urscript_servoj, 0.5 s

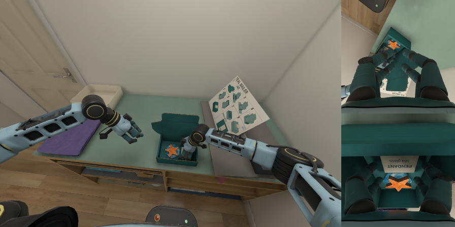R joints 55 30 -87 87 70 -58 -122, 446 -38 34, 1 31 -95, -100 2 -1, 90, tips 19 -50 131, 19 57 131, -19 44 132, -19 -44 132. L joints 51 74 -57 126 90 -69 -96, 407 192 238, 13 -41 -90, 81 56 -14, 15, tips 19 16 130, 19 -16 130, -19 -15 130, -19 14 131. Torso joints 844. Base. Camera 133 9 694, 68 6 -73, 9 -100 0
servoj([0.9677, 0.5157, -1.5254, 1.5113, 1.2177, -1.0201, -2.1374]) # right
rq_move(49) # right
set_thumb([0.019, -0.050, 0.131]) # right
set_index([0.019, 0.057, 0.131]) # right
set_middle([-0.019, 0.044, 0.132]) # right
set_ring([-0.019, -0.044, 0.132]) # right
servoj([0.8885, 1.2897, -0.9911, 2.2032, 1.5657, -1.2026, -1.6787]) # left
rq_move(220) # left
set_thumb([0.019, 0.016, 0.130]) # left
set_index([0.019, -0.016, 0.130]) # left
set_middle([-0.019, -0.015, 0.130]) # left
set_ring([-0.019, 0.014, 0.131]) # left
set_torso([0.844])
set_base([0.000, 0.000, 0.0000])

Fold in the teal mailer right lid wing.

servoj([1.1165, 0.7610, -1.4405, 1.8807, 1.3384, -1.2066, -2.0444]) # right
rq_move(72) # right
set_thumb([0.019, -0.049, 0.131]) # right
set_index([0.019, 0.048, 0.131]) # right
set_middle([-0.019, 0.048, 0.132]) # right
set_ring([-0.019, -0.048, 0.131]) # right
servoj([0.9394, 0.8784, -0.9964, 1.4603, 1.8190, -1.2993, -2.7616]) # left
rq_move(214) # left
set_thumb([0.019, 0.017, 0.131]) # left
set_index([0.019, -0.017, 0.131]) # left
set_middle([-0.019, -0.018, 0.131]) # left
set_ring([-0.019, 0.017, 0.131]) # left
set_torso([0.845])
set_base([0.000, 0.000, -0.0002])
